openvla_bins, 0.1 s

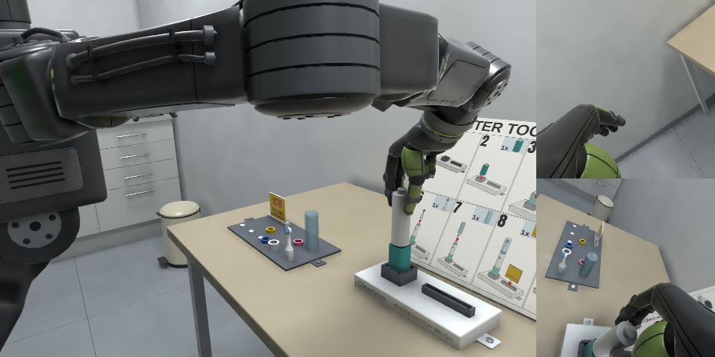R 215 37 619, -2 96 27, -11 -27 96, 22, tips 15 27 124, 24 64 126, 6 63 125, -10 43 56, -22 42 51. L -343 -191 1180, 5 96 28, -84 19 -50, 96, tips 15 12 123, 21 -106 124, 4 -106 125, -13 -107 122, -28 -104 102. Base. Camera 379, -5 -96 -28

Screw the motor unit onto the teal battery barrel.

128 128 128 128 128 128 21 126 122 129 128 132 129 128 130 129 128 128 128 128 128 128 128 128 128 128 128 128 255 128 128 128 128 128 128 128 128 128 128 128 128 128 128 128 128 128 128
